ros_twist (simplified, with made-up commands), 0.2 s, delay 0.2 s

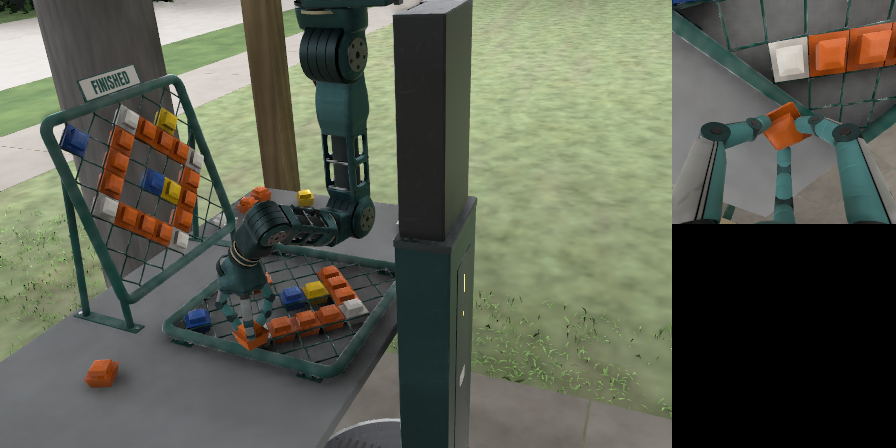R 201 231 103, -1 0 -100, -100 -7 1, 35, tips 0 -27 152, 20 11 151, -24 14 152. Base. Camera -402 1082 803, 38 -82 -43, -92 -39 -7

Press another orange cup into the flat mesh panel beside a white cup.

twist: {linear: {x: 0.119, y: -0.177, z: -0.001}, angular: {x: 0.01, y: -0.01, z: -0.60}}
gripper: {position: 0.019}
thumb: {thumb_x: 0.000, thumb_y: 0.000, thumb_z: 0.000}
index: {index_x: 0.000, index_y: 0.000, index_z: 0.000}
middle: {middle_x: 0.000, middle_y: 0.000, middle_z: 0.000}
cmd_vel: {linear: {x: 0.000, y: 0.000}, angular: {z: 0.00}}
